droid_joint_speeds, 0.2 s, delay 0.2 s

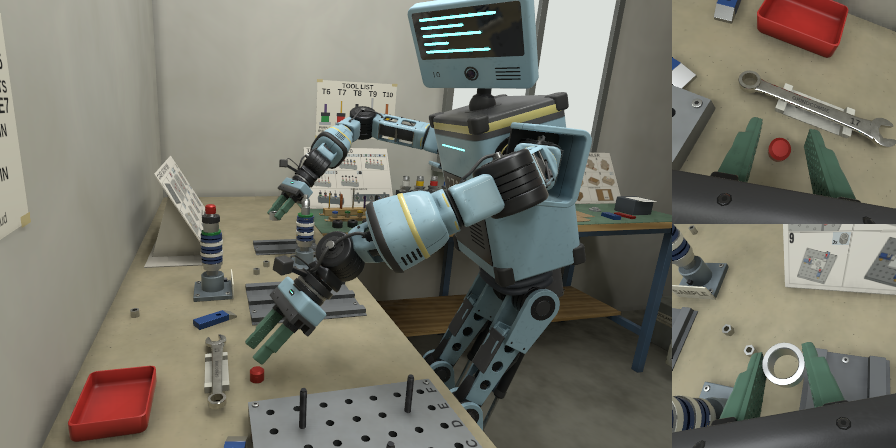R joints 121 33 -122 96 59 -30 -122, 633 -120 135, 62 35 -70, 49 -87 0, 35. L joints 112 57 -123 74 53 -30 -113, 654 530 62, 67 22 -70, 31 -95 -1, 42. Torso joints 472. Base. Camera 619 1209 463, -13 -96 -26, -99 12 4

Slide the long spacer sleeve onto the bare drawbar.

[0.37, -0.06, 0.20, 0.34, 0.28, -0.39, 0.13, 0.81, 0.00, 0.00, 0.00, 0.00, 0.00, 0.00, 0.00, 0.62, 0.000, 0.000, 0.000, 0.00]
